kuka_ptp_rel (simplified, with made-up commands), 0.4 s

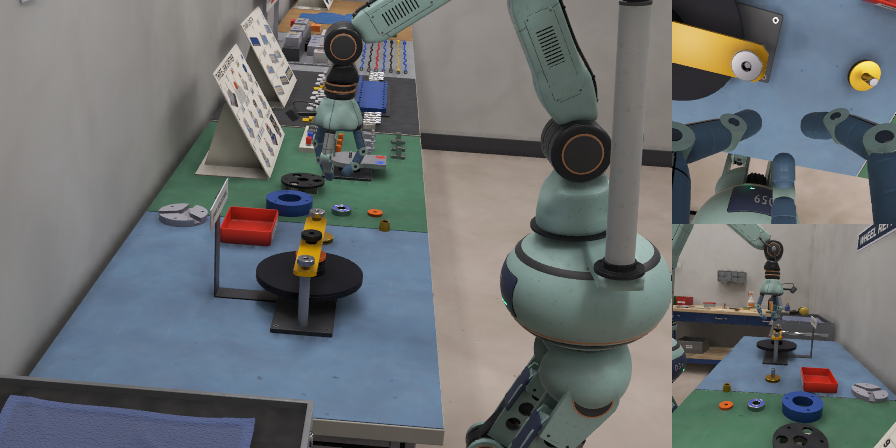R joints -4 13 106 -1 54 110, 448 26 1068, 1 -1 -100, -26 -97 1, 32, tips 0 -27 145, 20 11 144, -20 11 144. Torso joints 301. Base. Camera 353 1841 1648, 4 -93 -36, -100 -7 6

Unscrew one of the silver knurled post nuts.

PTP_REL {A1 -4.49, A2 4.73, A3 -5.21, A4 -0.13, A5 0.62, A6 41.95}
GRIP(45.2)
